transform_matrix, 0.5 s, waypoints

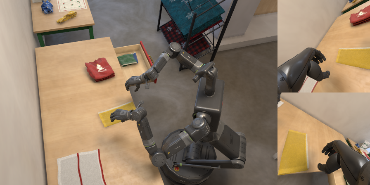R 581 13 953, 14 2 -99, 98 17 14, 40, tips 15 19 125, 21 74 125, 4 74 125, -13 75 122, -27 77 110. L 582 294 972, 21 -2 -98, -97 9 -21, 39, tips 15 -19 124, 21 -74 126, 4 -74 126, -13 -74 122, -28 -77 110. Base. Camera 276 1126 2383, 14 -61 -78, -96 -29 6
right matrix: -0.172 0.975 0.138 0.581 0.985 0.170 0.023 0.013 -0.001 0.140 -0.990 0.953; gripper: 0.040; thumb: 0.015 0.019 0.125; index: 0.021 0.074 0.125; middle: 0.004 0.074 0.125; ring: -0.013 0.075 0.122; little: -0.027 0.077 0.110
left matrix: -0.089 -0.974 0.206 0.582 -0.996 0.086 -0.023 0.294 0.005 -0.207 -0.978 0.972; gripper: 0.039; thumb: 0.015 -0.019 0.124; index: 0.021 -0.074 0.126; middle: 0.004 -0.074 0.126; ring: -0.013 -0.074 0.122; little: -0.028 -0.077 0.110
base: 0.000 0.000 0.000

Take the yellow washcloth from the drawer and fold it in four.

right matrix: -0.166 0.977 0.135 0.581 0.986 0.165 0.019 0.014 -0.004 0.137 -0.991 0.953; thumb: 0.015 0.020 0.125; ring: -0.013 0.074 0.122; little: -0.027 0.076 0.110
left matrix: -0.090 -0.975 0.204 0.582 -0.996 0.088 -0.019 0.293 0.001 -0.205 -0.979 0.973; gripper: 0.040; thumb: 0.015 -0.020 0.124; index: 0.021 -0.073 0.125
base: 0.017 -0.080 0.287
